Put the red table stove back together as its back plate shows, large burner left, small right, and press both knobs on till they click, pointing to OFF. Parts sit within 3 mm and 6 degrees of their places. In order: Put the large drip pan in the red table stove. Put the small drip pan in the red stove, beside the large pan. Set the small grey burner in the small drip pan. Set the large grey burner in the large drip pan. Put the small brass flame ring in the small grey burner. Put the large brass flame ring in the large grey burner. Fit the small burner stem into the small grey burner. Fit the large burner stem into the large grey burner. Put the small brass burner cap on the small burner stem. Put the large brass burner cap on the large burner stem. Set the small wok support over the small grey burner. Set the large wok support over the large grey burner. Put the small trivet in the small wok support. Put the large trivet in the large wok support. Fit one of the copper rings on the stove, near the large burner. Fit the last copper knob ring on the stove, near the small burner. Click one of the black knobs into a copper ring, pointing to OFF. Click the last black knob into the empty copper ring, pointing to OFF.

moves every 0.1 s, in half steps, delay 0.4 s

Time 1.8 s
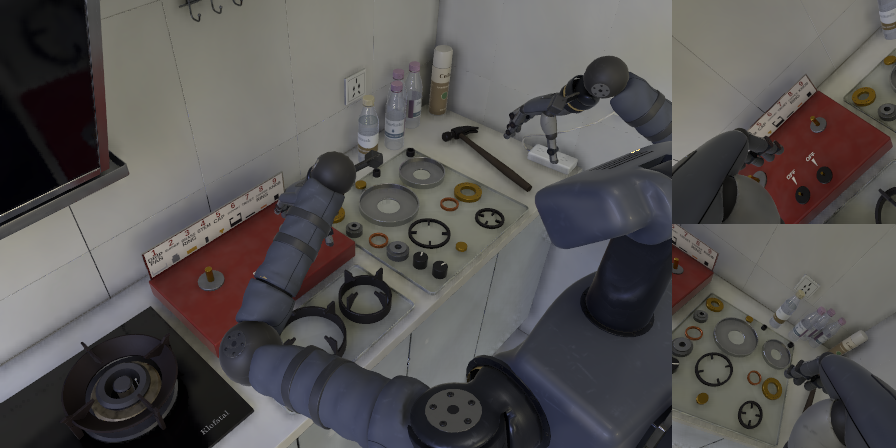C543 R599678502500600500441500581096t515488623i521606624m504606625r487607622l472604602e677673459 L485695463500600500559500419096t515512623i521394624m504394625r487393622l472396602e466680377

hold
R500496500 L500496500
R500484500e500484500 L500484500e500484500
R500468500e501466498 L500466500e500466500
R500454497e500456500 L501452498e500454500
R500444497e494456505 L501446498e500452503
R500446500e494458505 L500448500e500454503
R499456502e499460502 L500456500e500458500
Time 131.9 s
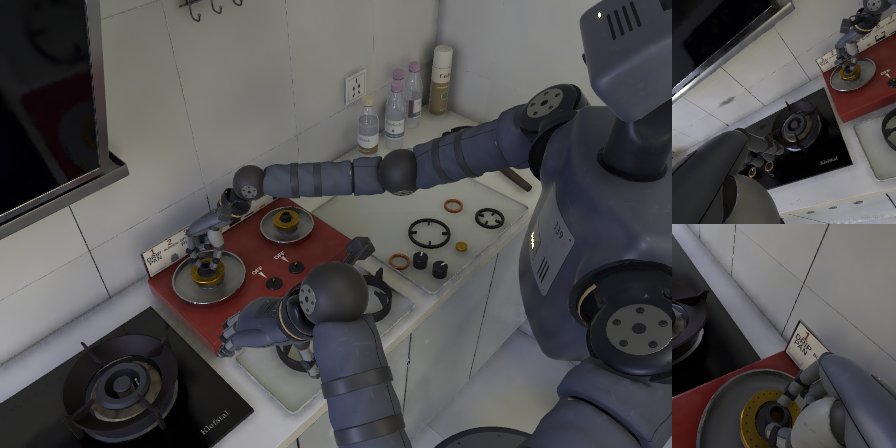C543 R424731473495596471402501520008t516532624i515565626m506545562r490543556l478542551e530682486 L477669369500600500588500452096t515512623i521394624m504394625r487393622l472396602e521659289

Rt501513496i502487496
Rt500504499i500496499
R500504500t500499500i500501500
Rt500498500i500502500
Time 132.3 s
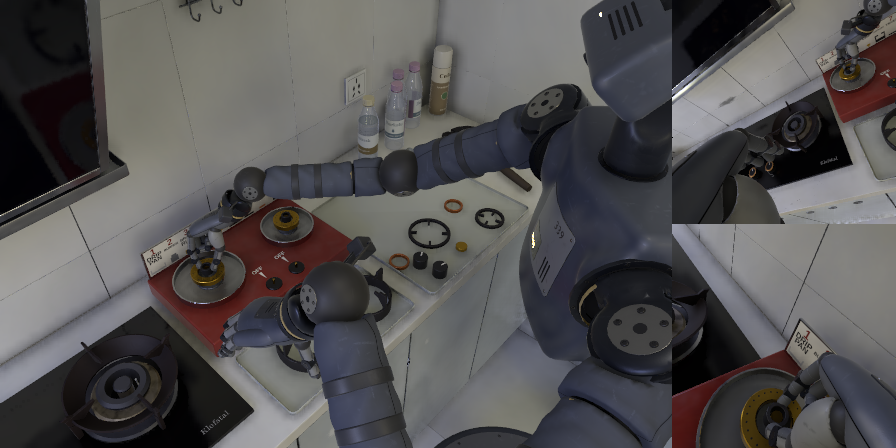C543 R424732473494596471402500520008t516532624i515565625m506545562r490543556l478542551e530682485 L477669369499600500588501452096t515512623i521394624m504394625r487393622l472396602e521659289

Rt500497500i500503500
Rt500496500i500504500
Rt500491500i500508500m500499505r500498504l500498503
Rt500490500i500509500m500498507l500499503
Rt499488500i500509500m500499508r500498507l501498506
Rt498489500i499508500m500499507r500500504l501499503
Ri499504500r500500504l500500502
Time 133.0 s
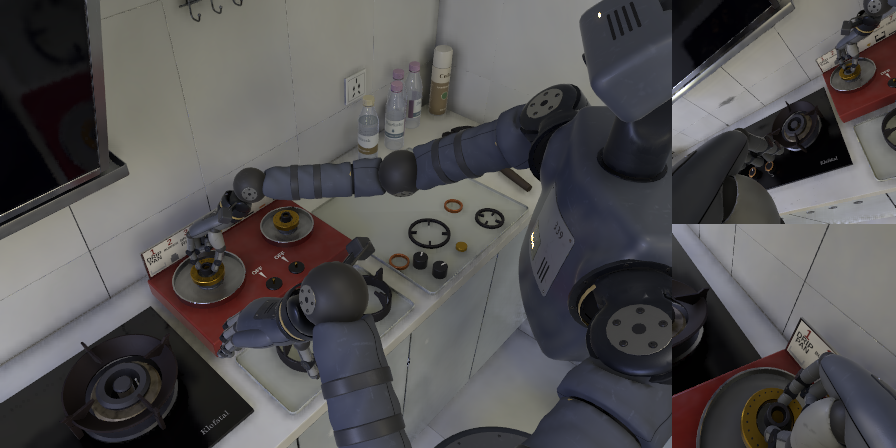C543 R424733472495596471402501520012t516529624i515567625m506545562r490543556l478542551e530682485 L477669368500600500588500452096t515512623i521394624m504394625r487393622l472396602e521659289

Rt500502500i500501500m500500503r500499504l500499504
R502502501t501511499i501492499m500501500r500499502l500499502
Rt501518497i501485498m500500497r500500498l501500499
R500500500t501519496i502483497r500500497
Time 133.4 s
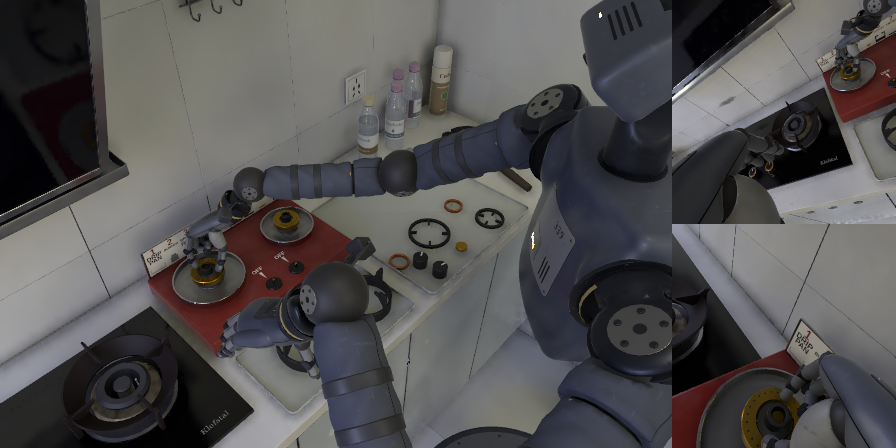C543 R424732472495596471402501520026t515519624i515576625m506544571r490541562l479540556e530682485 L477669368499600500588501452096t515512623i521394624m504394625r487393622l472396602e521659289

R500490500i501488498m500500497r500500497
R500478500t499490503i499507502m500500502r500500502l500500502
R500470500t499487503i498508502r500500502l500500502
R500468500t499486503i498509502
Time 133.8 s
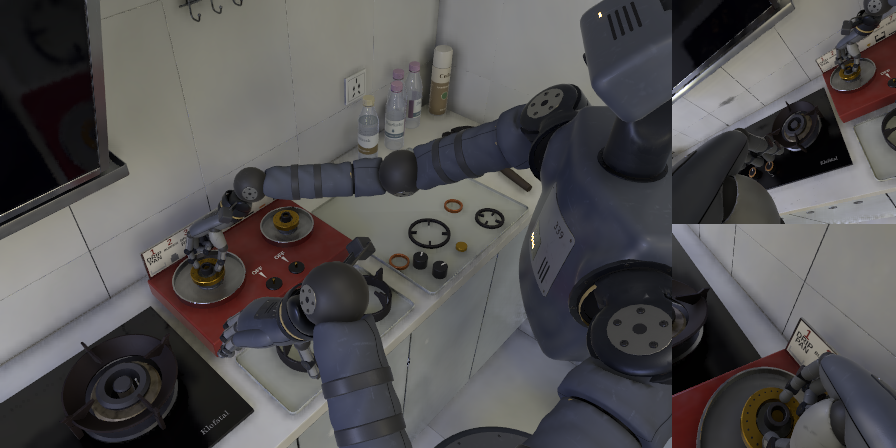C543 R424732473495596471402501520015t516526623i516570624m506544573r490540565l478539558e530682485 L477669368499600500588500452096t515512623i521394624m504394625r487393622l472396602e521659289

R500480500t500495500i500503500m500500502r500500502l500500502
Rt500501500i500499500
Rt500503499
Ri500498500
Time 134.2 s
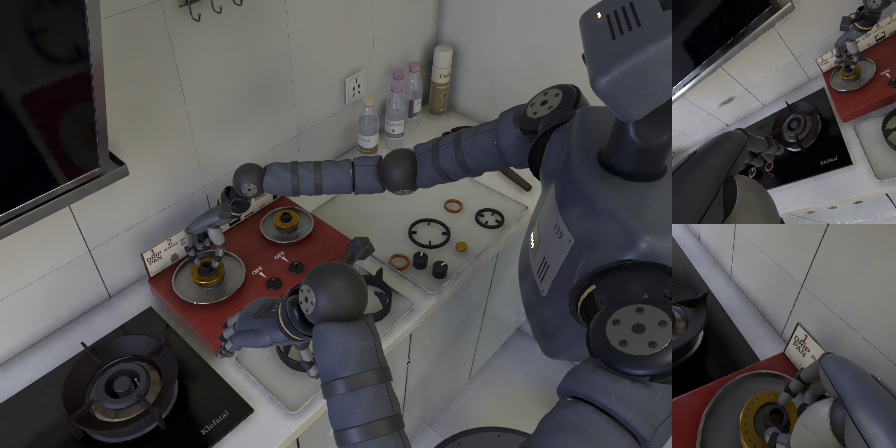C543 R424729473495596471402501520017t515525624i515571625m507543572r490540564l479540558e531681486 L477669368500600500588500452096t515512623i521394624m504394625r487393622l472396602e521659289

Ri500499500l500499500
Rt500497501i501504501m499500504
Rt500487502i502512501m499502519
Rt500477501i505524500m498522542
Rt501475499i507526499m498555546
Rt501481498m501554531
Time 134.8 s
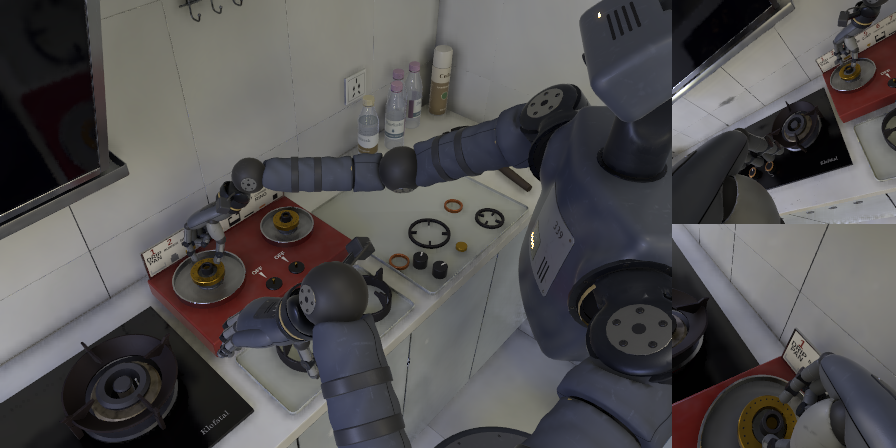C543 R424726473495596471402501520022t515521624i515572626m507543574r490540566l478539560e531681487 L477669368500600500588500452096t515512623i521394624m504394625r487393622l472396602e521659289

Rt500487497i504508498m502538509
Ri502505499m502519500
hold
hold
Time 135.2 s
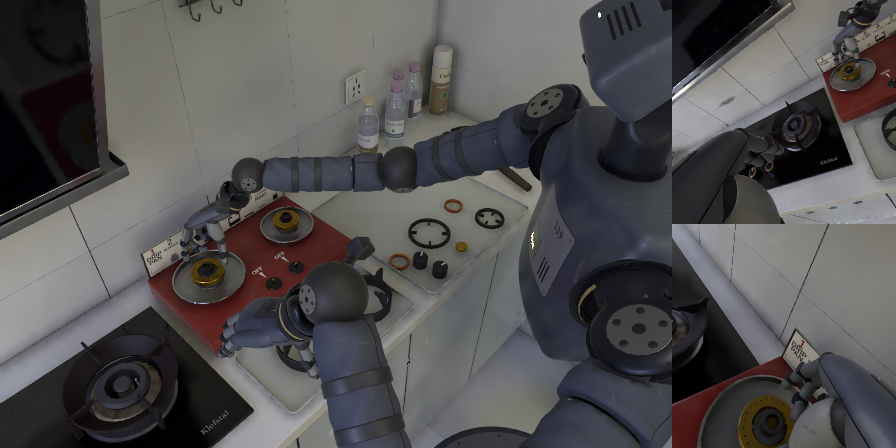C543 R424727473495596471402501520063t515500626i519595627m504563616r490540566l478539560e531681487 L477669368500600500588500452096t515512623i521394624m504394625r487393622l472396602e521659289

R518488503500506500500t500504501i500493501m500495500
R537478508503512500500t500512501i500485501m500488499e538516536
R566482515504522498500t500513501i500486501m500489500
R591494518504530498500t500513500i500489500m500488500
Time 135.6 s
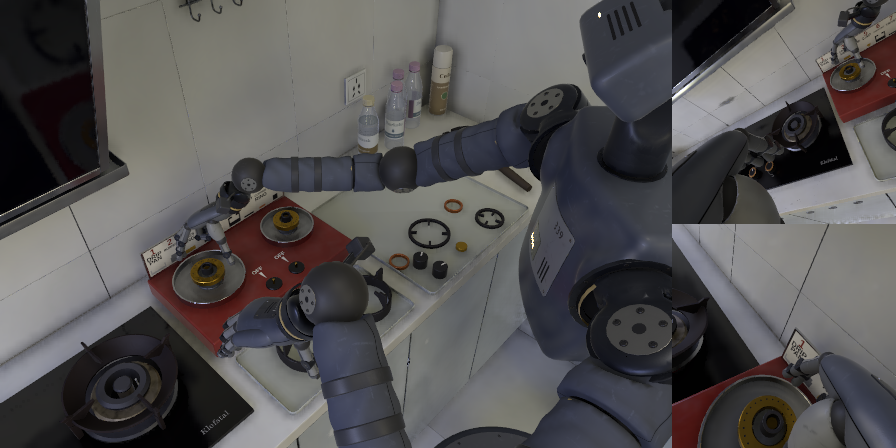C543 R424726473495596471402501520096t515488623i524606624m506605626r490540566l478539560e531681487 L477669368500600500588500452096t515512623i521394624m504394625r487393622l472396602e521659289

R604504521504534498500t500512500i500488500m500488500
R606508522505534496500t500513500i500489500m500488500
R604512521505534496500t500514500i500489500m500488500
R603512522505536496500t500512500i500495500m500488500
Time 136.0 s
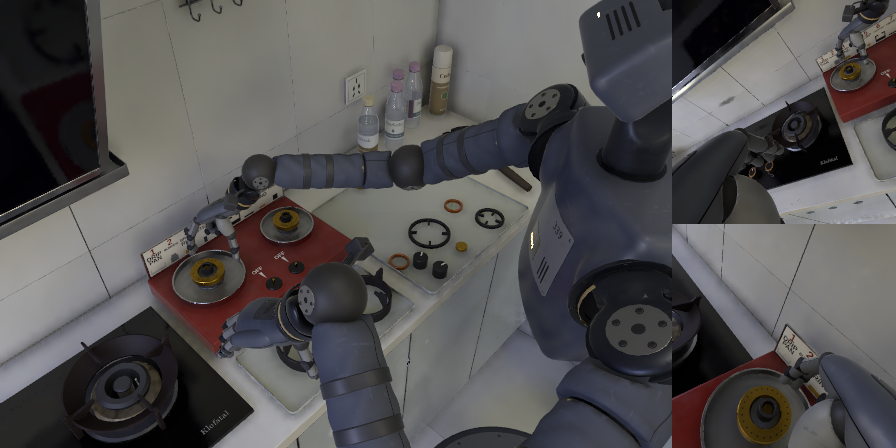C543 R431723474493596473404501529081t515498624i524592625m506596625r490540566l478539560e538684493 L477669368500600500588500452096t515512623i521394624m504394625r487393622l472396602e521659289

R605512523504536495500t500503500i500495500m500495500
R606512522505536494500t500502500i500496500m500495500e572510521
R606512522505536494500t500502500i500497500
R603512522505534494500t501518496i499492498m500491497r500500498l501501498
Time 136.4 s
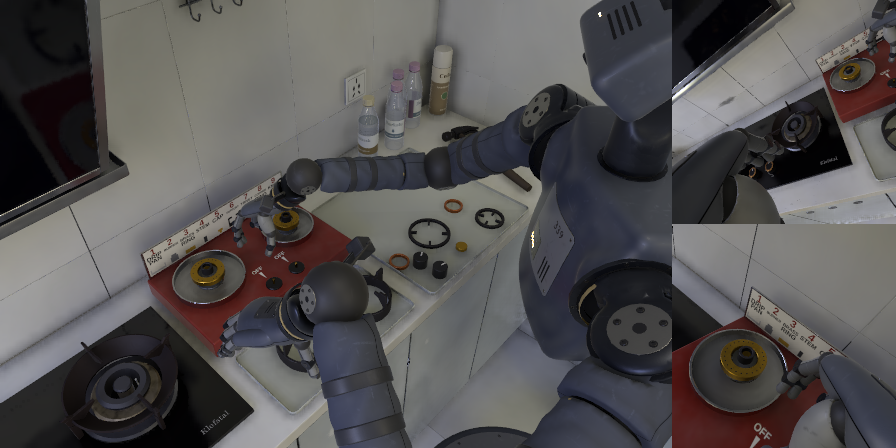C543 R454725479488597479414500552053t515513624i524579626m506582625r490540566l478539560e557692502 L477669369500600500588500452096t515512623i521394624m504394625r487393622l472396602e521659289

R603514522505534494500t500504499i500497499m500498499r499500500l501500500
R605514523503536492500t500498500i500501500m500501500
R605514523502536494500m500504502r500500501l500500501e566498509
R605512523503536492500e564494508
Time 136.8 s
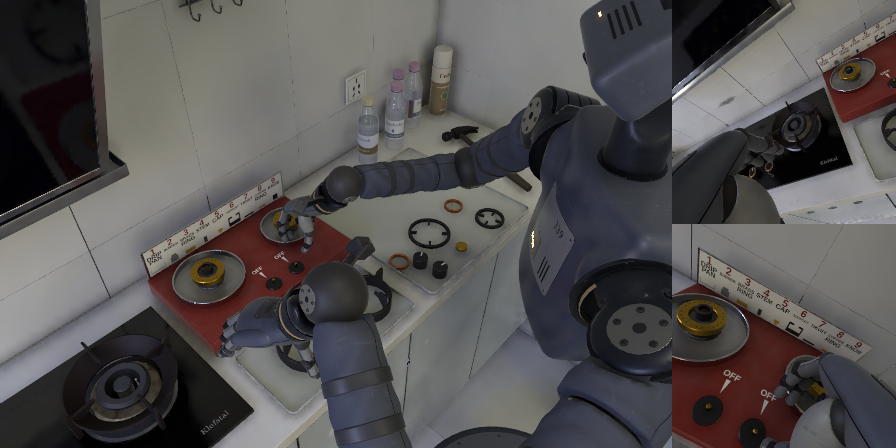C543 R476727484486598486431500573040t515518624i524574626m506574625r490540566l478539560e573695506 L477669369500600500588500452096t515512623i521394624m504394625r487393622l472396602e521658289

R605514523503536492500e565494504
R603514522503536492500
R603516522502536491500
R605518523502536491500
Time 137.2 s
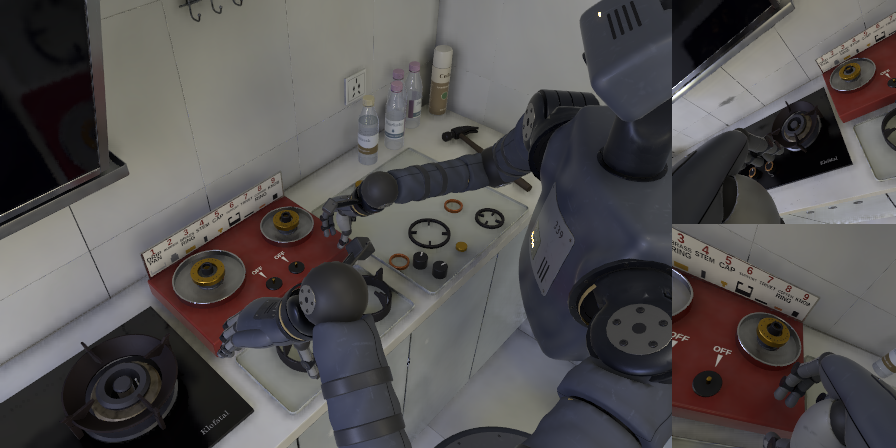C543 R498730489486599492452500588035t515522624i523573625m506572625r490540566l479539559e588696509 L477669368500600500588500452096t515512623i521394624m504394625r487393622l472396602e521659289

R605522523500536493500e573484492
R605524523500536493500e574480491
R604524525500536493500e575480486
R603524522500536493500e576478479
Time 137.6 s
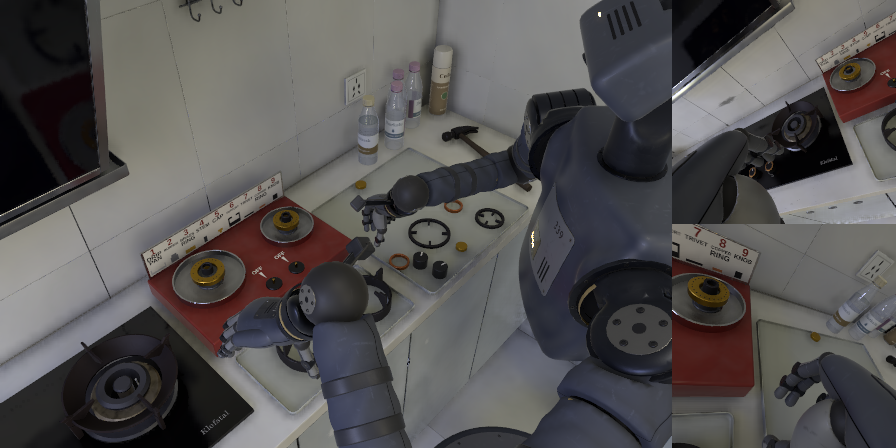C543 R520732494489599497477500597038t515520624i523573625m506573626r490540566l479539559e602694509 L477669368500600500588500452096t515512623i521394624m504394625r487393622l472396602e521659289

R603524522500536493500e575474476
R603524522500534493500e573472472
R599526521499534492500e570472470
R589526522498532493500e560474467
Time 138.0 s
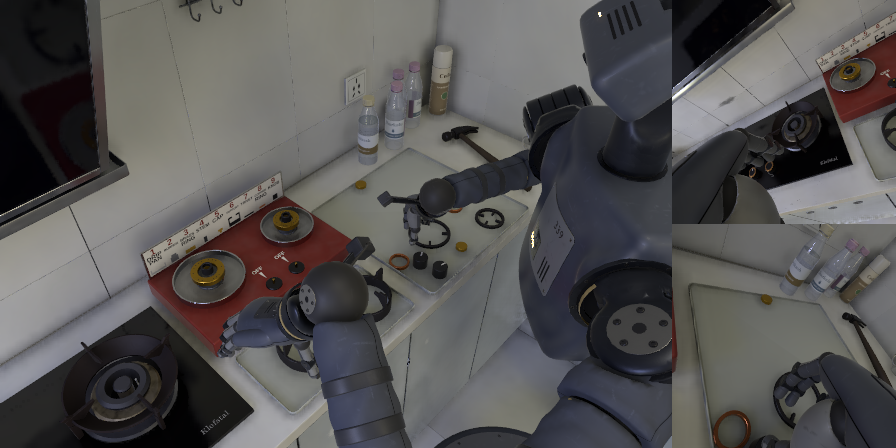C543 R543737500493600500503501600038t515520624i523573625m506573626r490540566l479539559e619690507 L477669369500600500588500452096t515512623i521394624m504394625r487393622l472396602e521659289

R559532514501520496500e539486474
R530536507501510498500e515500484
R509524502
hold
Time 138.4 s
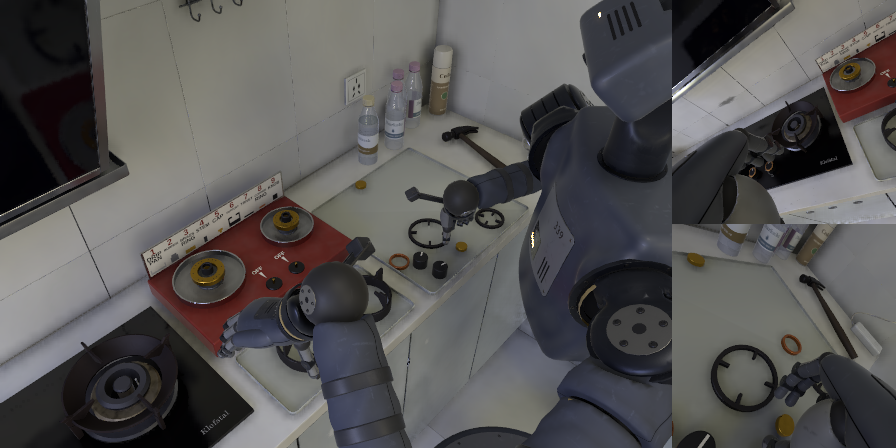C543 R565742505498600500529500596038t515520624i523573625m506573626r490540566l479539559e635684501 L477669368500600500588500452096t515512623i521394624m504394625r487393622l472396602e521659289

hold
R500500500
R500502500
R498508499
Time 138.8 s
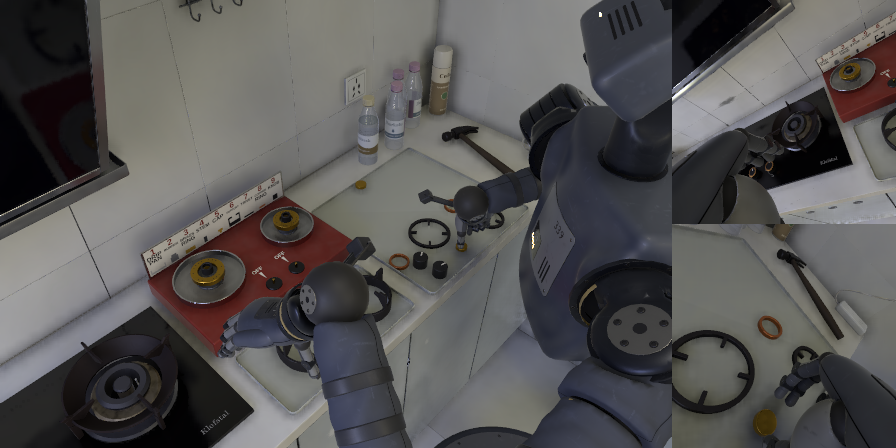C543 R573748507500600500539500592038t515520624i523573625m506573626r490540566l479539559e641682497 L477669368500600500588500452096t515512623i521394624m504394625r487393622l472396602e521659289

R500514497
R501520498
R500524500
R500522500
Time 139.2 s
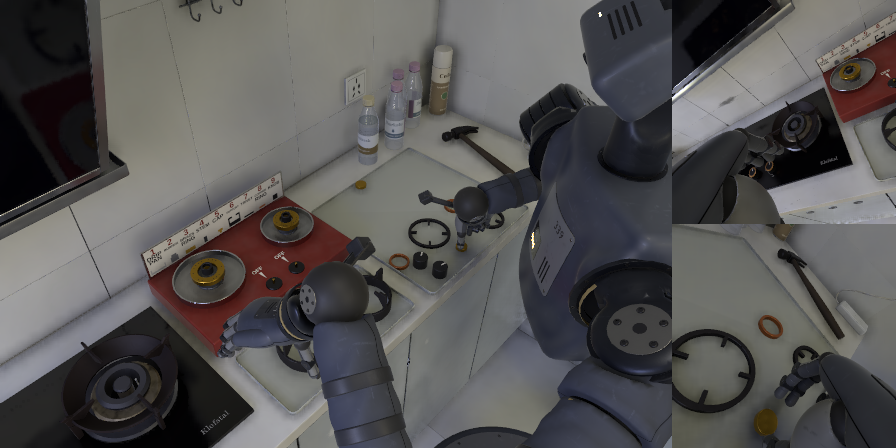C543 R573749507500600500538500592038t515520624i523573625m506573626r490540566l479539559e641682497 L477669368499600500588500452096t515512623i521394624m504394625r487393622l472396602e521658289

R500518500498500499500
R500510500
hold
hold
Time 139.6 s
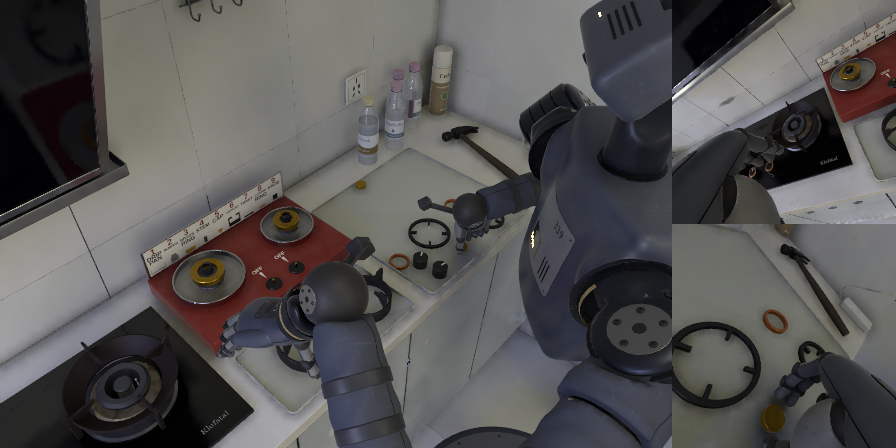C543 R573753507500600500538500592038t515520624i523573625m506573626r490540566l479539559e640684496 L477669368499600500588500452096t515512623i521394624m504394625r487393622l472396602e521659289

Rt500503500i500496500m500495499
Rt500504500m500495499
Ri500496500m500495500
Rt500504500i500496500m500496500
Ri500496500m500496500
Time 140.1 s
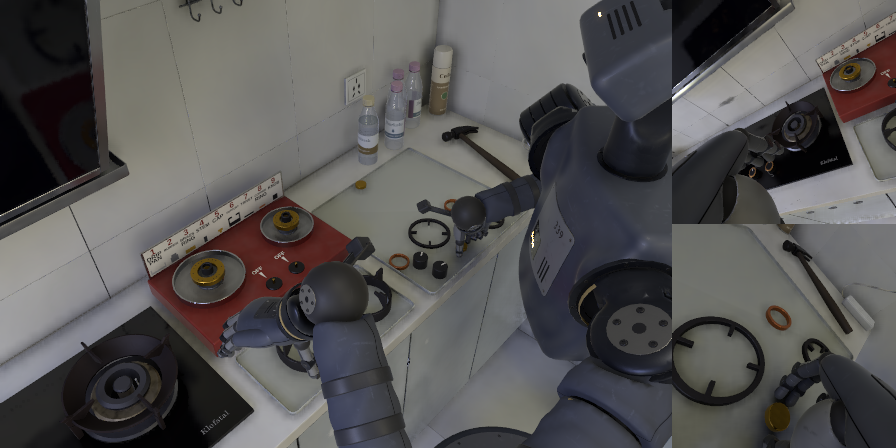C543 R573755507500600499538500592038t515520624i523573625m506573626r490540566l479539559e640685496 L477669369500600500588500452096t515512623i521394624m504394625r487393622l472396602e521659289

Rt500503500i500496500m500495500
Rt500503500i500495500m500496500
Rt500499500i500495500m500496500
Rt500502500i500499500m500499500
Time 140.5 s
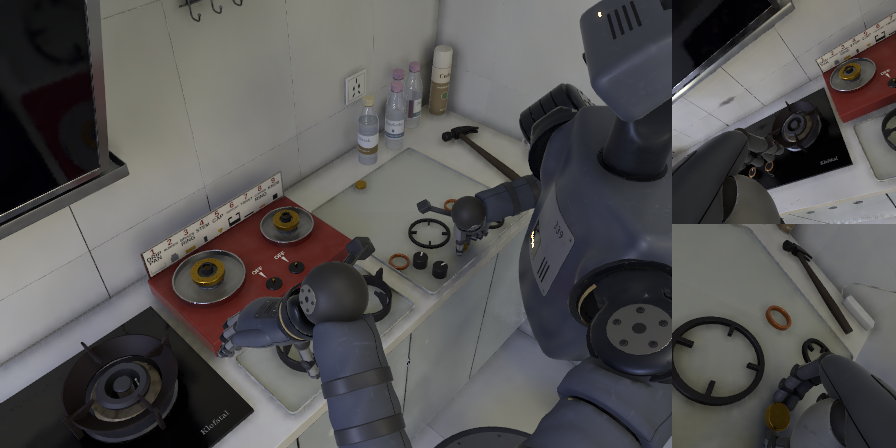C543 R573755507500600499538500592027t515525624i523568625m506567625r490540566l479539559e640685496 L477669369500600500588500452096t515512623i521394624m504394625r487393622l472396602e521659289

Rt500509498i500498499m500497499r500500498l500500499
Rt501517496i499495498m500495498r500500497l500500497
Rt501518495i499493498m500493497l501500497
R500498500i499491497m500491496r500500497
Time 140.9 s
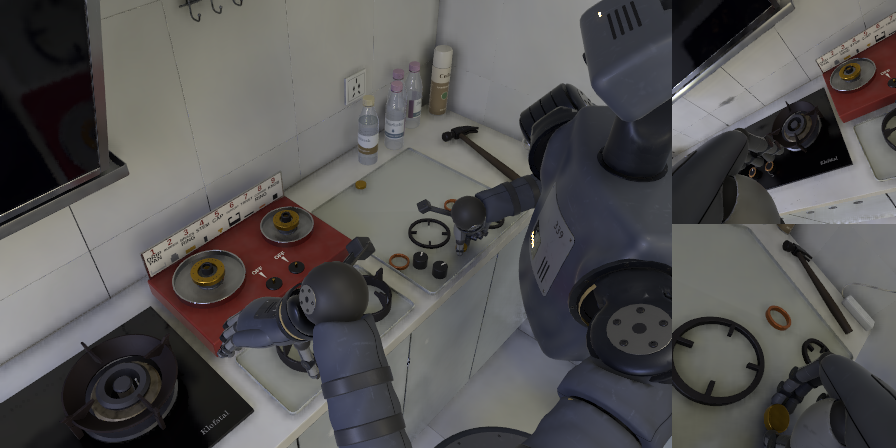C543 R573755507500600499538500592024t515525624i524564626m506563625r490540566l479539559e640685496 L477669368500600500588500452096t515512623i521394624m504394625r487393622l472396602e521659289

R500486500r500500497l501501498
R496472502l501500498e499490512
R475458506500492500500t502517496r500500497l500500498e484492525
R446452512500484500500i498492498m499492497l500500498e465502536
